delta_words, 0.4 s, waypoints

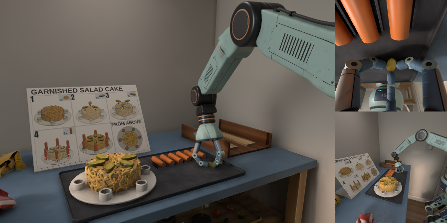R 162 344 800, 13 94 -31, 98 -16 -9, 22, tips 0 -20 132, 17 11 132, -15 9 131. Base. Camera 352, 0 19 98, 100 -1 0

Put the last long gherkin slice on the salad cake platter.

R left 37 up 35 near 10 tipnear 1 ccw 1 close 3t500500500i499498499m500500501 B499500500
